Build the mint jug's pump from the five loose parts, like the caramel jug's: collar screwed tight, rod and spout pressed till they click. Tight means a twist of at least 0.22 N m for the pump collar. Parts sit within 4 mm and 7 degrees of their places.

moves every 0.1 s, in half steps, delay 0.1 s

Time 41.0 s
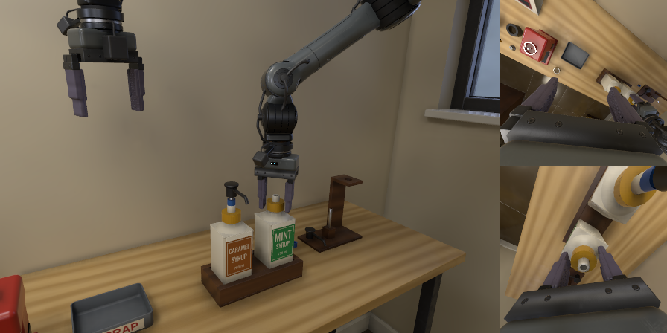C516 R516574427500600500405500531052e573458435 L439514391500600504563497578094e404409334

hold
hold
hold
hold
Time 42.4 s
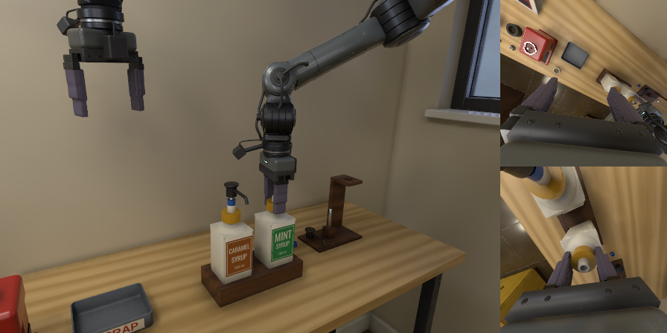C516 R516574428501600500476500597042e578467433 L439514391500600504563497578094e404409334

R500500500500600502500
R500500500500600500500
R498500500500600500500
R498500498500600500500
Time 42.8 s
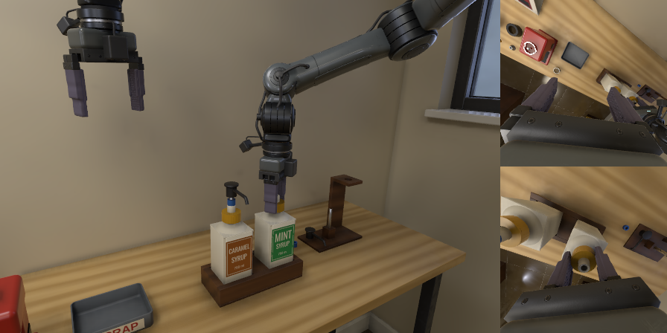C516 R516575428501600500551500586042e582474430 L439514391500600504563497578094e404409334

R500500498500600500500
R500500498500600502500
R500500498500600502500
R498500498500600500500
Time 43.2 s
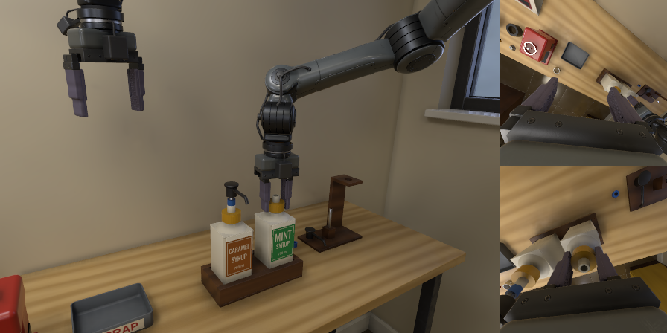C516 R516575428500600500596500527042e585480427 L439514391500600504563497578094e404409334

R498500498500600500500
R498500498500600500500
R498500498500600500500
R498500498500600500500
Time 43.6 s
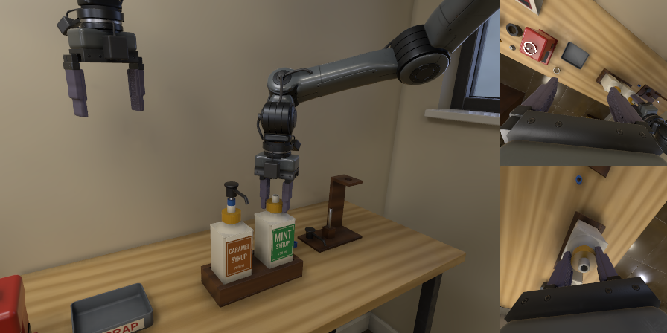C516 R517575428501600500588500452042e587486423 L439514391500600504563497578094e404409334

R498500498500600502500
R496500498500600502500
R496500498500600500500
R496500498500596500500
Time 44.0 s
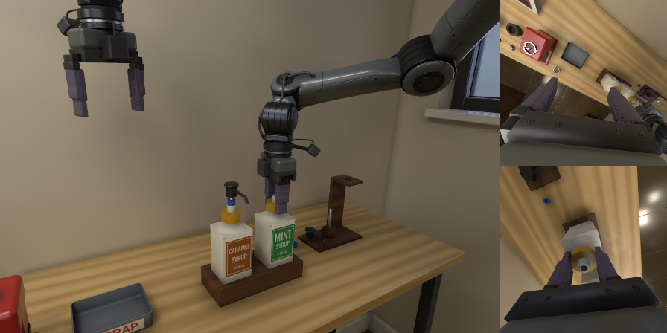C516 R517575428501600500529500404042e588491418 L439514391500600504563497578094e404409334

R496500500500582502500
R496500500500562502500
R498500500500536500500
hold
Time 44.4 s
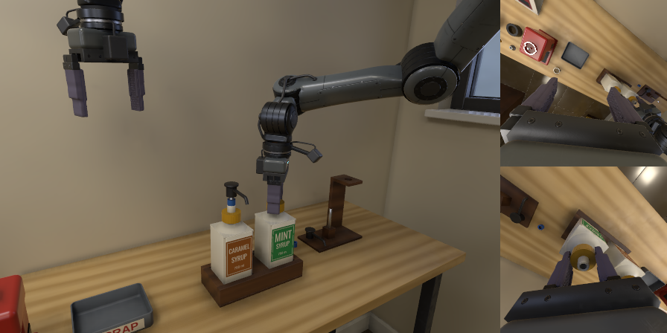C516 R516575428500600500476500403042e588495413 L439514391500600504563497578094e404409334

hold
R500500498500514500500
R500500498500526500500
R500500498500520500500
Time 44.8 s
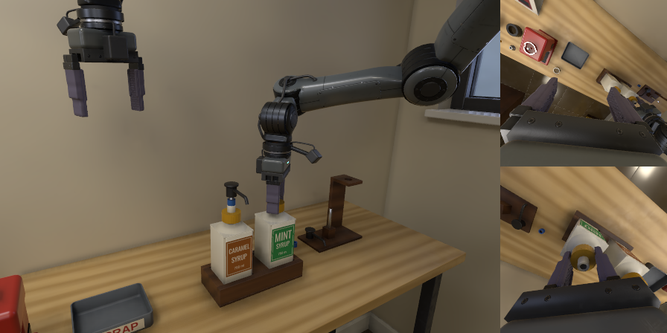C516 R516575428500600500468500405042e588495413 L439514391500600504563497578094e404409334

hold
hold
R500500498500504500522
hold
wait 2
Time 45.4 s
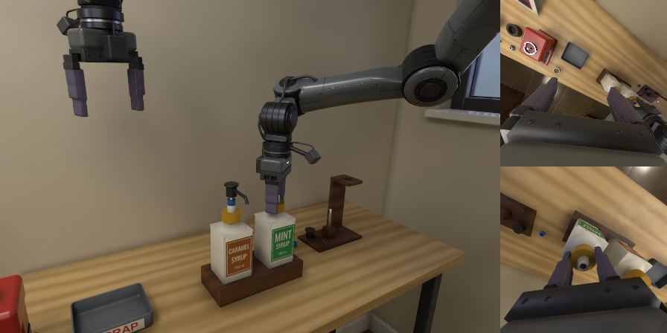C516 R516575428500600500464500407041e588496412 L439514391500600504563497578094e404409334

hold
hold
hold
hold
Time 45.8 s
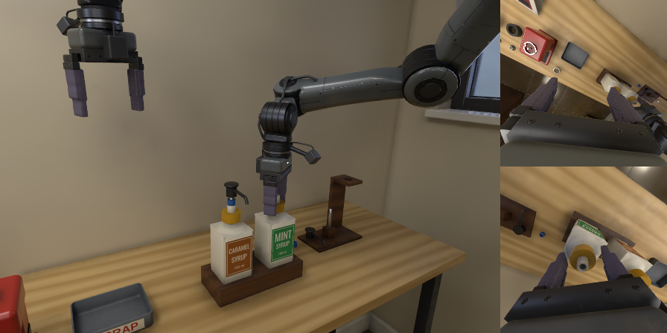C516 R516575427500600500462500407064e588496412 L439514391500600504563497578094e404409334

R500488500500484500500
R500472500500466500483e499484518
R498462502500454500500e499454552
R498456502500446500500e499432570
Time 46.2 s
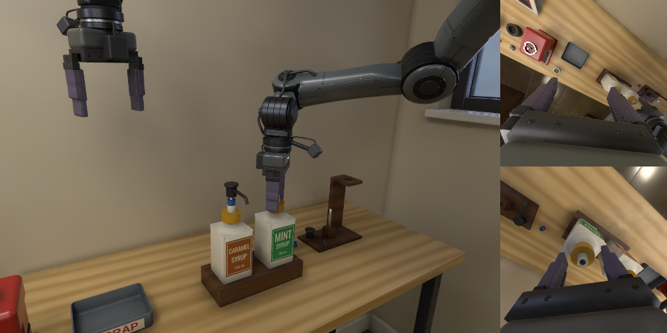C516 R516571427500600500478500402064e588495414 L439514391500600504563497578094e404409334

R509454511502436496500e499426568
R518454525507422491500e496420564
R531464550515422487474e498414562
R545486579523432482500e502414554
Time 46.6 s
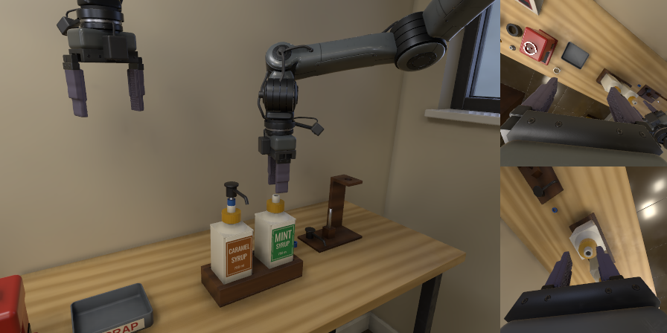C516 R518561432502600506531505405040e587479428 L439514391500600504563497578094e404409334

R556506590529438482500e503416546
R562514590531438482500e512436533
R566522588533438480500
R565532580533438480500
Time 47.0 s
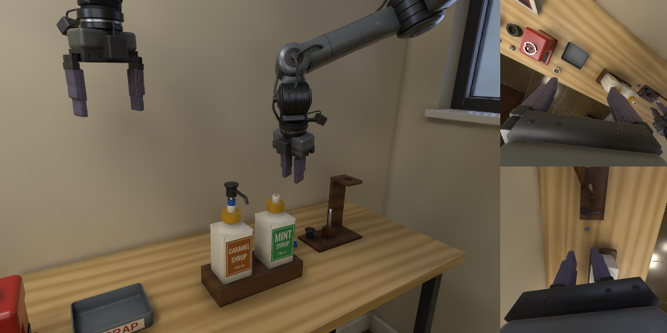C516 R531562451508595531573515434029e589462438 L439514391500600504563497578094e404409334

R567538570533438482500
R566544562531438484500
R568552554531442484500e550500505
R567556546529446484500e550512499
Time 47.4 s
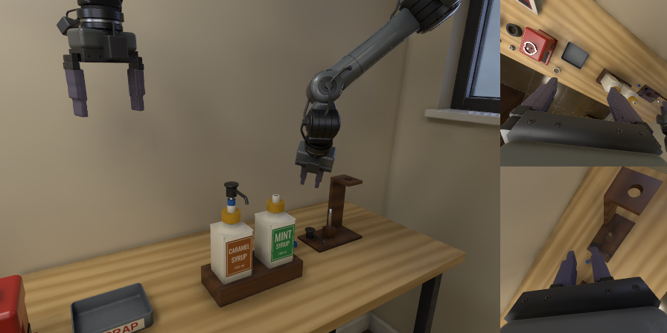C516 R546572467500584555597513479029e597458441 L439514391500600504563497578094e404409334

R564558534527450486500e536516496
R556554526523456490500e526520492
R543544519518464493500e535532488
R531532512514474493500e543538483
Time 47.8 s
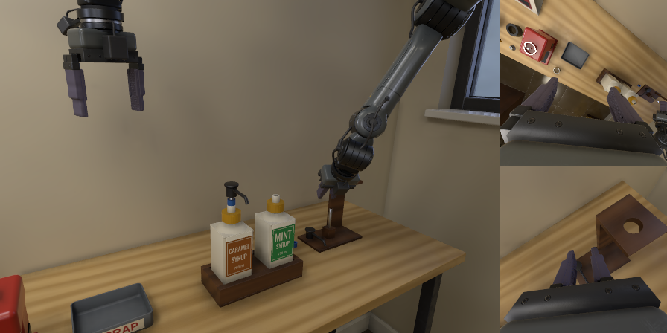C516 R559584474487573567599503516029e605461440 L439514391500600504563497578094e404409334

R518520507510486497500e533530484
R506508502504494500500
hold
hold
